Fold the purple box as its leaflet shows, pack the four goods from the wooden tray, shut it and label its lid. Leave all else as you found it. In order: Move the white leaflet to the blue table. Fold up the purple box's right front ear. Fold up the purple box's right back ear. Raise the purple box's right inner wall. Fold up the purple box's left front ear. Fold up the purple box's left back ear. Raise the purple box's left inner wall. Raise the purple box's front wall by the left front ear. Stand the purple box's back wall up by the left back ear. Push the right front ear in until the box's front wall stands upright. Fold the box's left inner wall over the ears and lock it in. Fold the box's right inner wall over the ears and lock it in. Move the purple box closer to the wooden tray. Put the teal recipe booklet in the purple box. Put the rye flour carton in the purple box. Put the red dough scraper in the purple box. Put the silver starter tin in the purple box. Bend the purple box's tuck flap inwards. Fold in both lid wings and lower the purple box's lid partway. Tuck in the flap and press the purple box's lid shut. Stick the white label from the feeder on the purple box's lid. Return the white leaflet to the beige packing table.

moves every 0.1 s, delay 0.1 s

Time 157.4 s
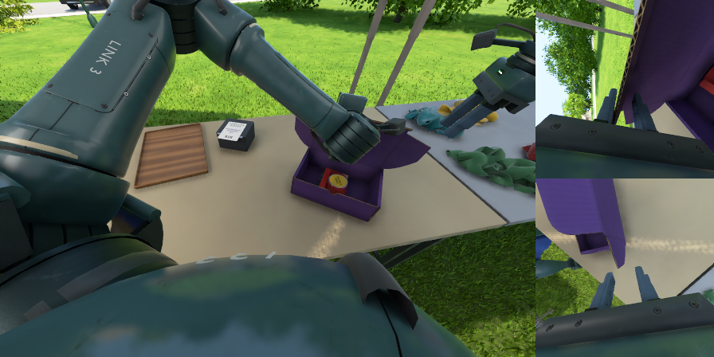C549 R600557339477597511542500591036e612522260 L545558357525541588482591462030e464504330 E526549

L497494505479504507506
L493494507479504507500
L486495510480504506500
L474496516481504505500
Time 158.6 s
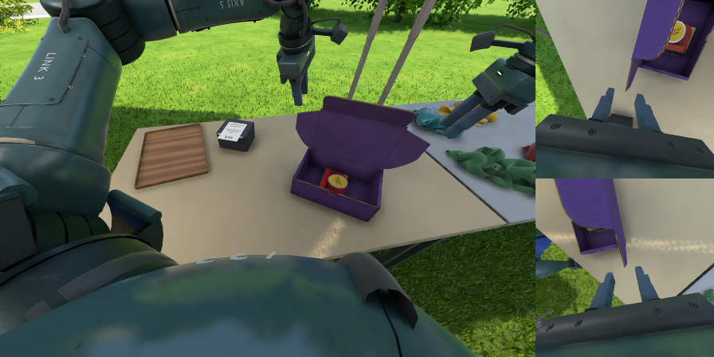C549 R600558339477597511542500591036e612522260 L523556374523596517460526412036e441511334 E526549

L494504507480502500500
L497502504488502500500
L499500501496501500500
hold
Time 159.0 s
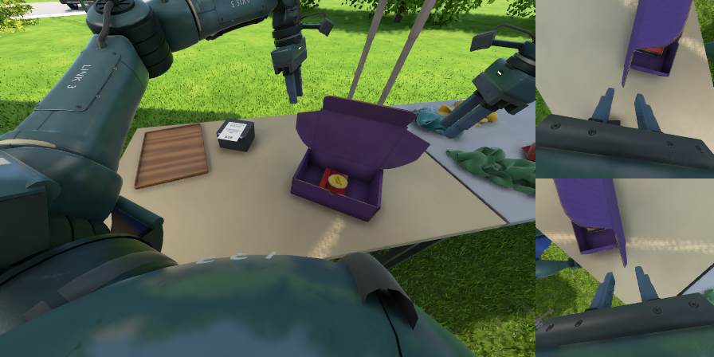C549 R600558339477597511542500591036e612522260 L521558376524597489456501410036e449516336 E526549

hold
R497515501501500500497 L503515499502500500497
R494529502503501499500 L507529498503500499500
R494535502503501498497 L508535497503500499497
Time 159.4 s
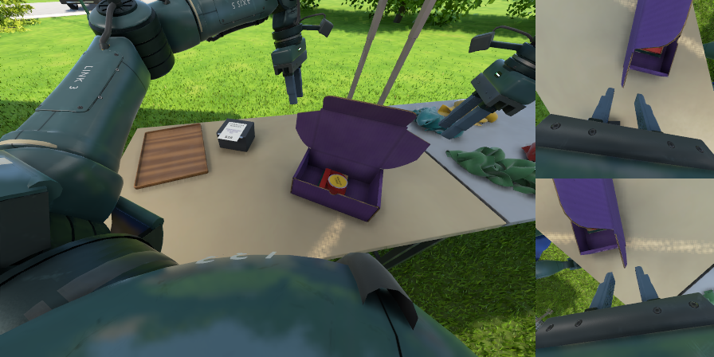C549 R599560340477597512542499591034e612523259 L521560376524597490456501410033e449517336 E526549

R494531502503501498500 L507532497503501499500
R496519501502501499497 L505519498502500499497
R498506500501502500500 L502506499501498499500
R499500499500502501497 L499500499500497499497
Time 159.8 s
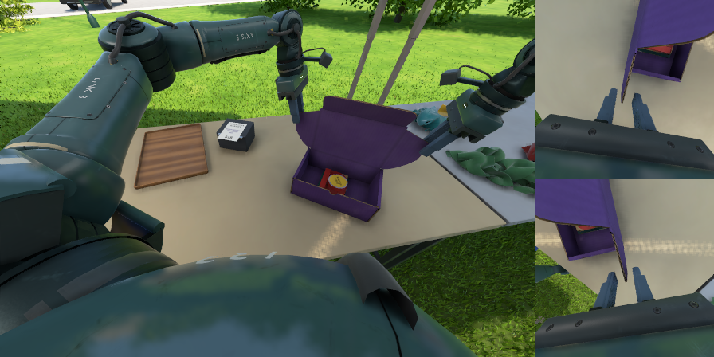C549 R597573340480597516544495590028e615529257 L524573375525597493456505410027e447522337 E526549

R499500498500504501500 L499499498500496500500
R497500495500512501497e506496490 L499500495500489499497
R495500492501519501500 L498500491499481499500
R493500492501523501497 L497500489499477499497e484491496
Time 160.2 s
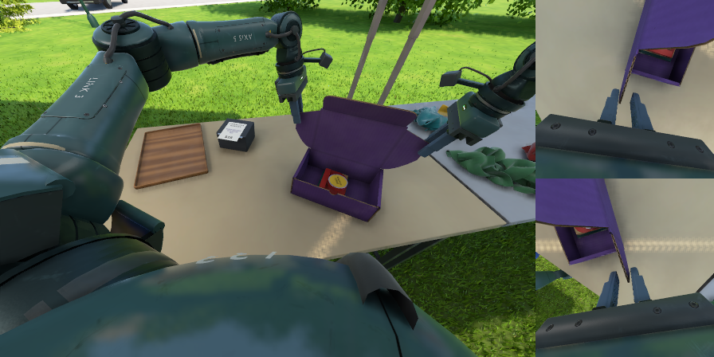C549 R596573339480596518553495585022e617528254 L524573373526596496465506407021e444522337 E526549

R492501492500524501500 L498500489499476498500e486489496
R491501492500523501497 L499500488499476498497
R491500493501523501500 L500500488499477499500
R491500494501524501497 L501500489499477499497
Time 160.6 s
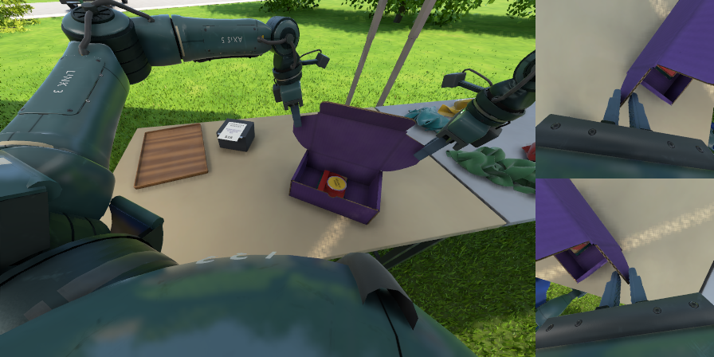C549 R593573336487596525579495561016e620527249 L523573369528596505500505400015e438518335 E526549

R490501495500524502500 L503501489499476499500
R488500497500524502497 L505501489499476499497
R486500499501523502500 L507500489499477498500
R487501500501523502497 L507501489499477498497
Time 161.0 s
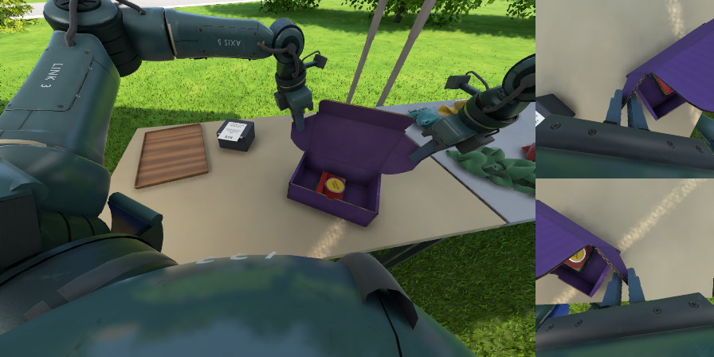C549 R589573333495596529596496529011e621525247 L523573364526596514536504407010e437514334 E526549

R488501500501524501500 L507501490499476499500
R489500500501524501497e493492509 L507501492499476499497
R489500502501524501500e491490511 L509501492499476499500e516489498
R492500502500525501500 L507501494499475499500e517488497
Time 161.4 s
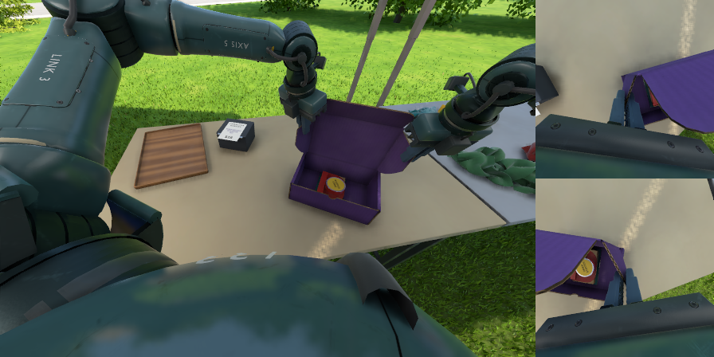C549 R582573333505595531599498490005e618522251 L527573359521595523569502428002e443509333 E526549

R492500503500525501500 L508501493499476499500
R492500504500525501500 L509501494499476499500
R492501503501523500497 L509502494500477498506
R493505497507515497500 L504505492506486495500
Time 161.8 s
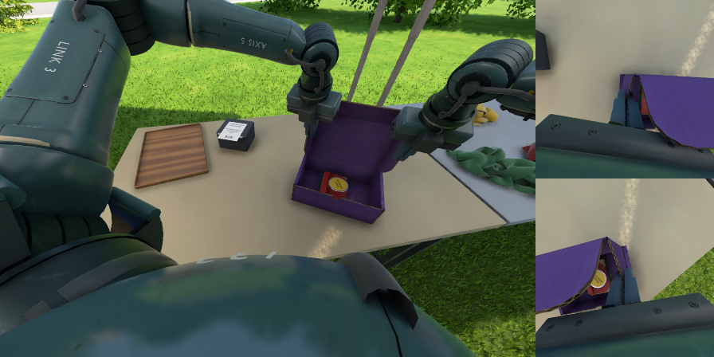C549 R578573334514595528589500455003e613519257 L531573356513595529590500457002e451506332 E526549

R495509491513506494500 L497510489512495493500
R495511488514501493500 L494513488514499492500
R495512489514501492500 L494515489514500493500
R496514489514501492506 L494517490513500493500
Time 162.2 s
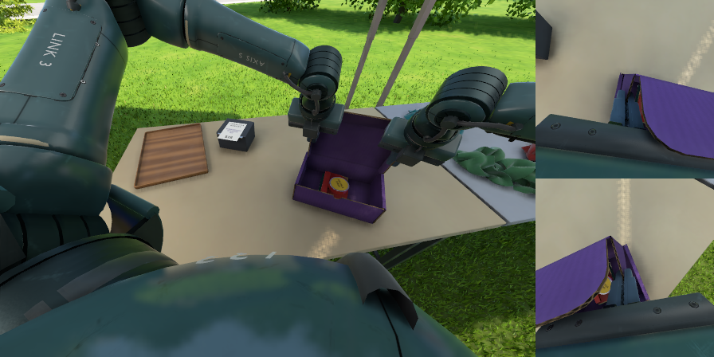C549 R575576331523587543585503448002e616520254 L530575353518587545594499465002e448503331 E526549

R496515490513501492500e501505500 L494519491513500493500e502505503
R497516492512501492500e499507505 L494521492513500493500e506509504
R497517494512500492500e498512507 L494522493512500493500e510515506
R497517494513500492506e498516508 L495523494512500493500
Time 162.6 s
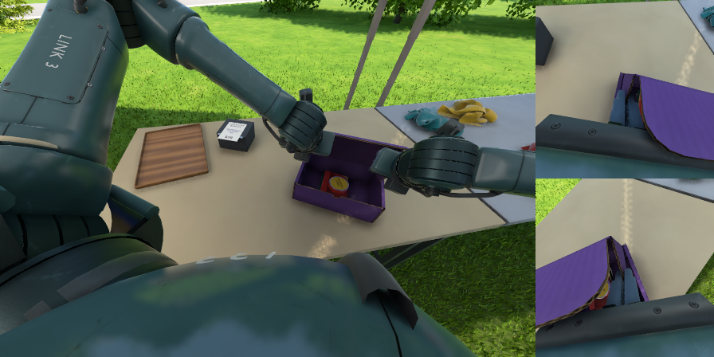C549 R573582327533569564586506449003e617525254 L528581348529568567593496463003e451506333 E526549

R498518495513501492500e496517511 L496524495513500492500
R498517496514501493500e490516515 L497524496513500493500
R497516496513501494500e481496523 L497522496511500494500
R499509498507501496500e481486520 L498515498506500496500
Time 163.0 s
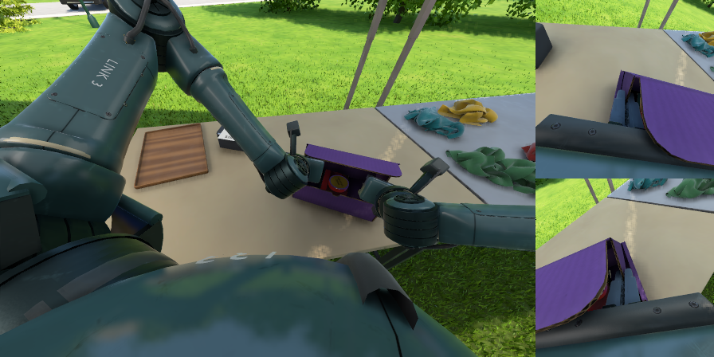C549 R572589324539550577587508451003e615531258 L526587345536549580592494462003e458514335 E526549

Re491490508
L500505500
hold
L500500501500500500500
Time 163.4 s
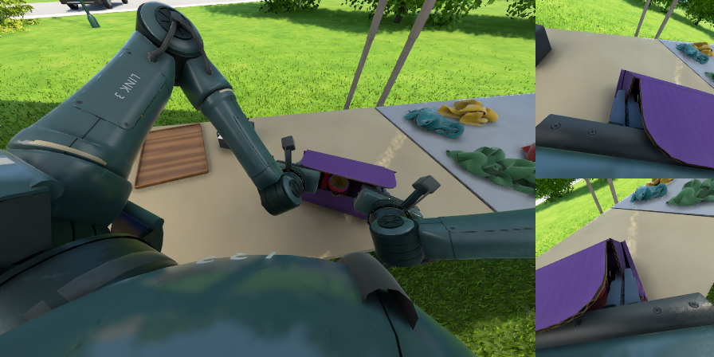C549 R571591323541543580587508451003e610527263 L526590345537542583592492462002e461518336 E526549

hold
hold
L500501500
L500500500500500500500
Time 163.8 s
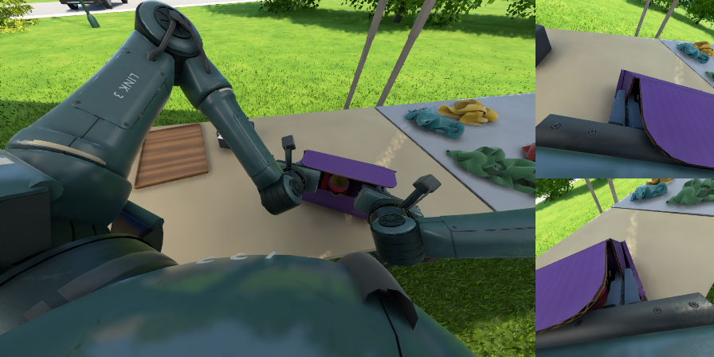C549 R571591323541544580587508451003e610527262 L526590345537542583592493462002e461518336 E526549

hold
R501501500500501500500
hold
L500500500500500500520
hold
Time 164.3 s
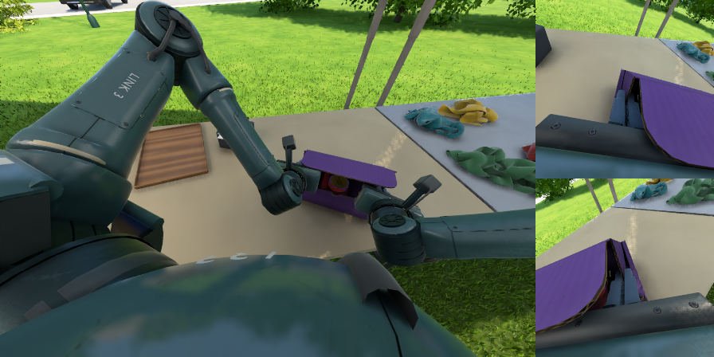C549 R571591323541544580587508451003e611527262 L526590345537543583592493462002e461518336 E526549

L500500500500500499500
hold
hold
L496497492499500502500
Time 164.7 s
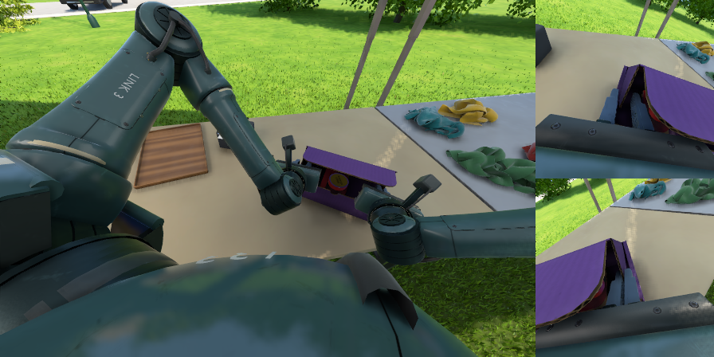C549 R572591323541545579587508451002e611527262 L526590345537543583592493462022e460518336 E526549

L490492479498500504497
L486488475496500504500e497487497
L484486480494502504497e486481496
L482486493488505504500
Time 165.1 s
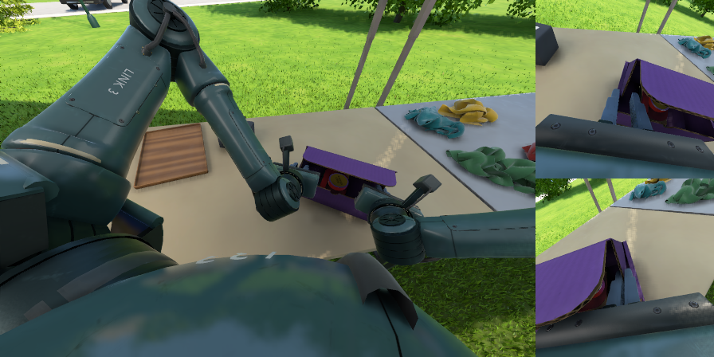C549 R572591323541545579587508451002e610527262 L522587337535547581592495462019e460515335 E526549

L479488506480510503528
L481487510478514504500e409485480
L485485508481517505500e422496476
L492482506486519507500e444504480
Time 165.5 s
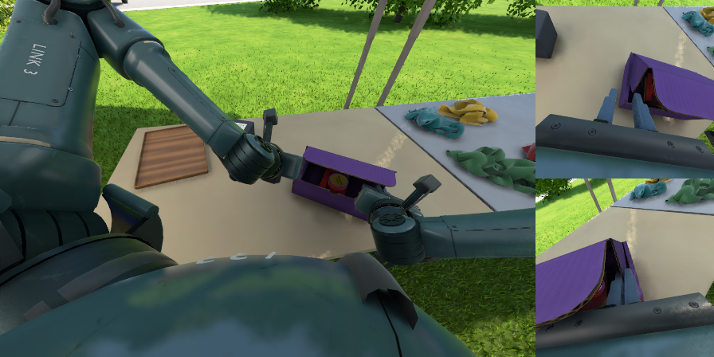C549 R572591323541545580587508451002e611527262 L514581338541568561587491452031e431506330 E526549

L497480504491523510500e465509487
L500480502494525512500e482507493
L502481500495525513524e496501498
L506483498496526513500e507495502
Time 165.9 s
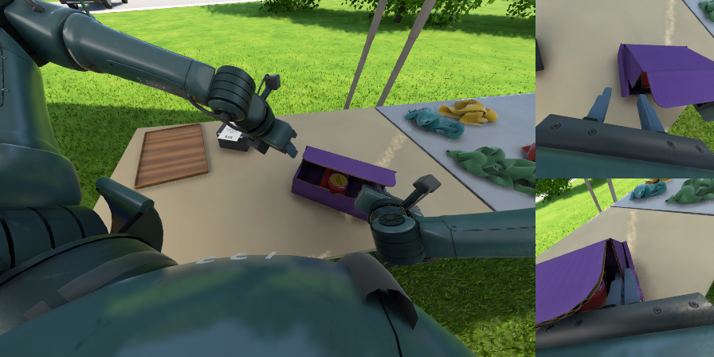C549 R572591323541545580587508451002e611527262 L511573340546582535569492428044e413509323 E526549

L510486497497526512500e516491505
L516489498499526511500e525490508
L523492498500527510500
L527494497501527509500
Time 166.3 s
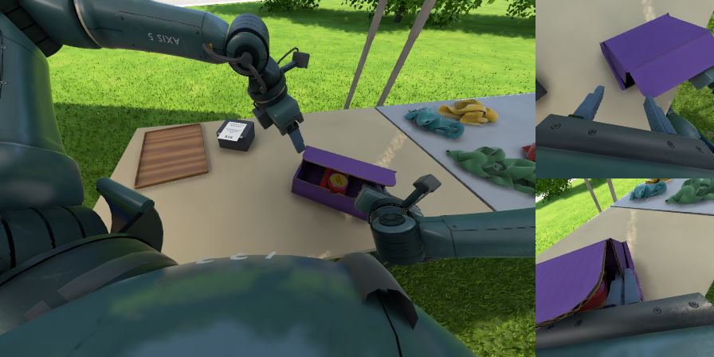C549 R572591323541545579587508451002e611527262 L516566339539591514536499407068e420506325 E526549

L529495497501527509500
L530495497501527509500
L530495498501527509500
L529496497502526508500
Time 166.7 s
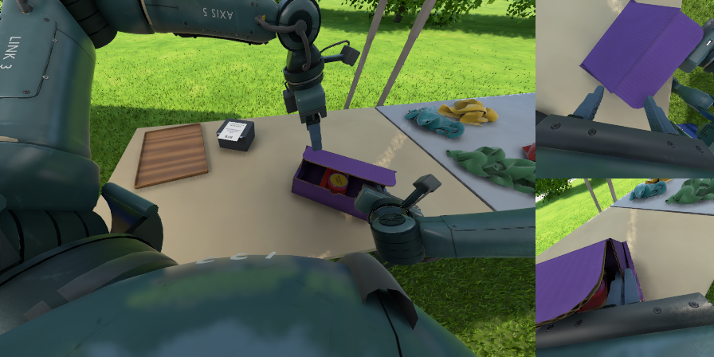C549 R572591323541545579587508451002e610527262 L528563338528596500496501400068e438504331 E526549

L529499495501524507500
L530505490501516505500
L533512484501507502500e537500496
L529516484
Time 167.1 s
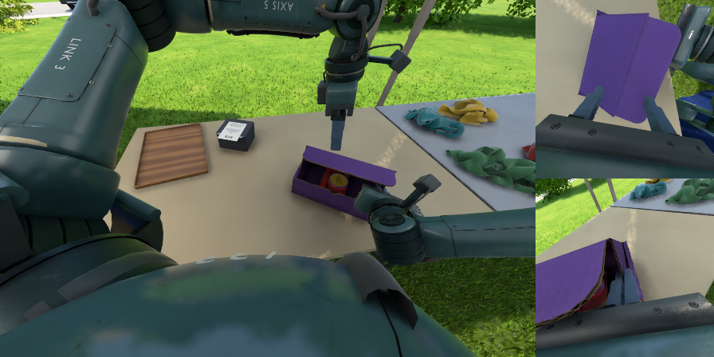C549 R571591323541545579587508451002e610527262 L542563335516598493463500407068e457506332 E526549

R500499500501500500520 L519519487
L510514493
L504506497
hold
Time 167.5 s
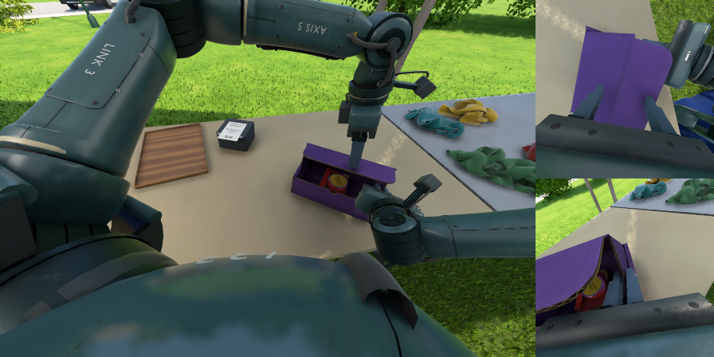C549 R572591323541544580587508451013e611527262 L551570329516599494461500408068e467507331 E526549

hold
R500495492499498499500
R499486479497494498497
R503482475493490500500
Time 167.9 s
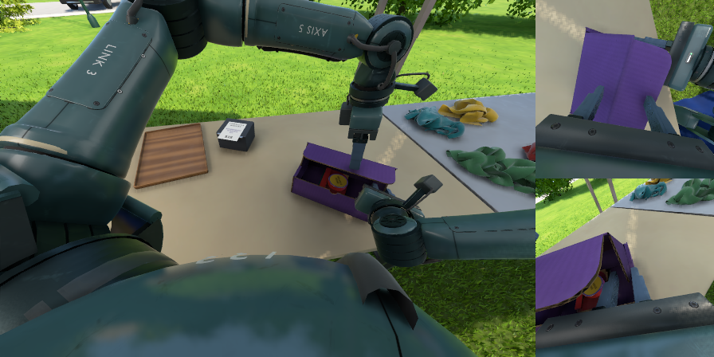C549 R571590322540544580587507452022e611526261 L551570329516599494461500408068e467507331 E526549

R510483480489489504497
R516486486486488509500e531485432
R521489491483487513497e532499420
R522491500482488516500e519503437
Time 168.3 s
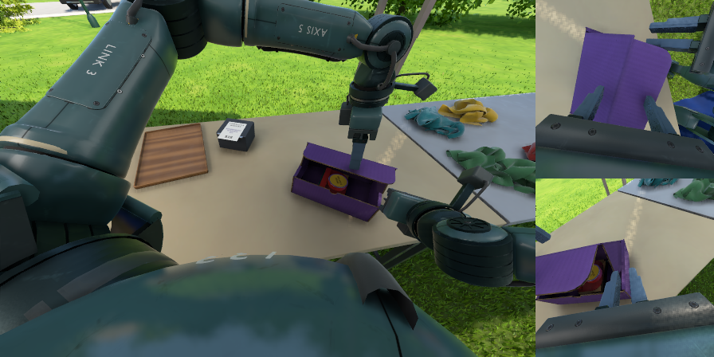C549 R576583313525558577594506466016e622517240 L551570329516598494461500408068e467507331 E526549

R520493510484491516497e507498465
R518495518484493516500e502500489
R518497524483494517497e501508507
R516499528483494517500e500515521
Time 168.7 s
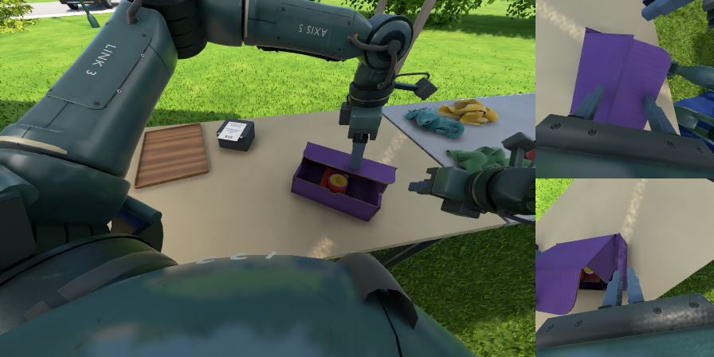C549 R585580316498579561595521476010e627517222 L551570329516598494461500408068e467507331 E526549

R511502532484495515497e495513535
R506505536485496513500
R499508541489498509500
R492512545493499505500
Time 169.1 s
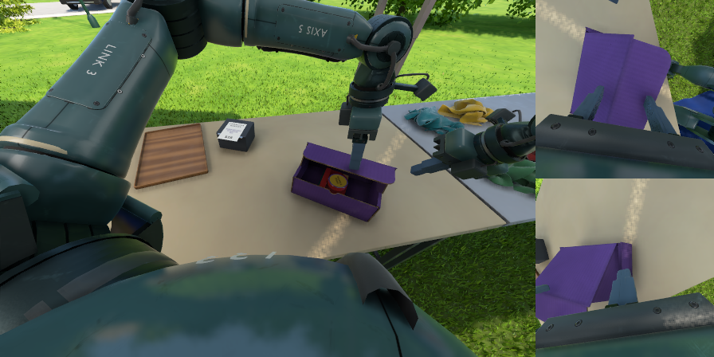C549 R590581331474588539590537475000e625523237 L551570329516599494461500408068e467507331 E526549

R488514547494500502500
R487516548494501500500
R483517543494501500500
R479518536494501500500
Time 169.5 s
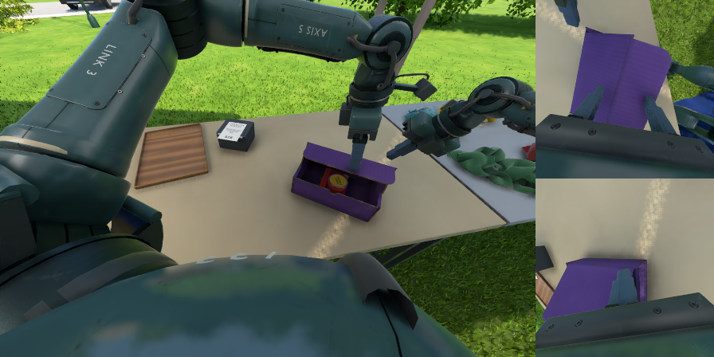C549 R585586351469590529588539472000e612528261 L551570329516599494461500408068e467507331 E526549

R474520525495501499500
R469521515496501498500
R467522508496501498500
R467521506496501498500
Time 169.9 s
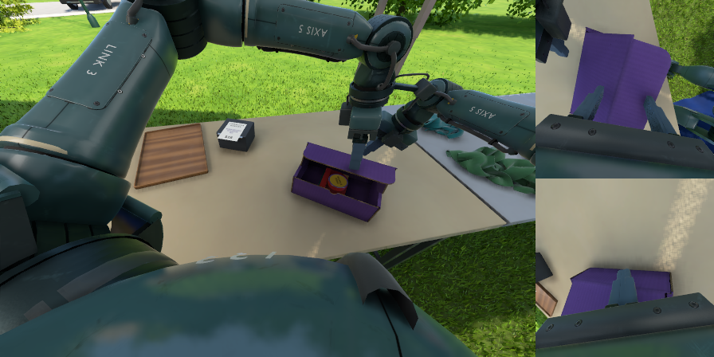C549 R573595363469593521587537468000e595535276 L551570329516599494461500408068e467507331 E526549

R478515503497500499500
R492505501
hold
hold
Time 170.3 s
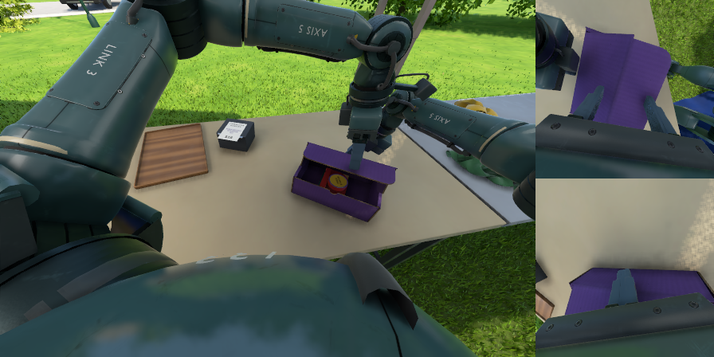C549 R563601364470594517588534466000e588538280 L551570329516599494461500408068e467507331 E526549

hold
hold
L499501500
hold
hold
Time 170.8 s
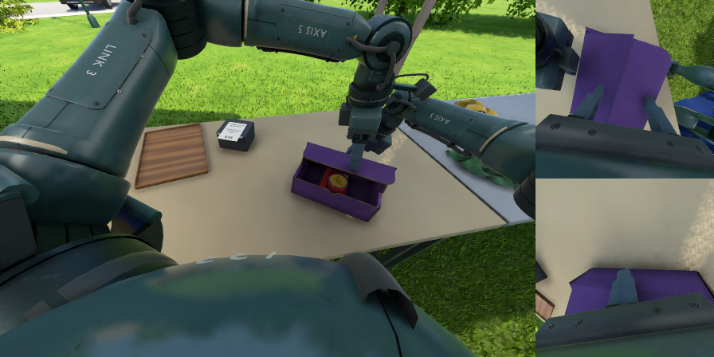C549 R563601364470594517588534467000e588538280 L551571329516599494461500408068e467507331 E526549

hold
R501500496500504500500 L498509501500504500500
R501500492500508500500 L496518503501507500500
R501500494500506500500 L498523505504506499500
R501500497 L501522506507503497500
